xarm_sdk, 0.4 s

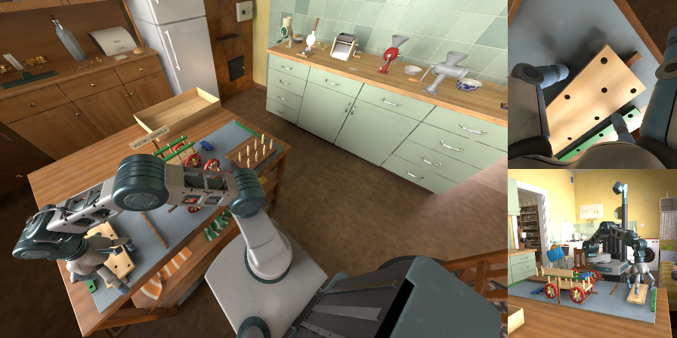R 405 420 817, 1 3 -100, -12 99 3, 102, tips 0 -61 157, 124 0 138, 0 61 157, -124 0 138. Base. Camera -3 114 1488, 47 -40 -79, -65 -76 0
arm.set_servo_cartesian([405.3, 420.3, 816.7, 178.5, 0.5, -173.3])
arm.set_gripper_position(542)
arm.move_thumb(0.0, -60.6, 157.4)
arm.move_index(124.2, 0.0, 137.7)
arm.move_middle(0.0, 60.6, 157.1)
arm.move_ring(-123.7, 0.0, 138.5)
base.move(0.0, 0.0, 0.0)

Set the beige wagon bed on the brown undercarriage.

arm.set_servo_cartesian([462.7, 428.4, 815.9, 180.0, -0.1, -172.6])
arm.set_gripper_position(543)
arm.move_thumb(0.0, -60.8, 156.9)
arm.move_index(124.1, 0.0, 137.8)
arm.move_middle(0.0, 61.6, 157.1)
arm.move_ring(-123.6, 0.0, 137.8)
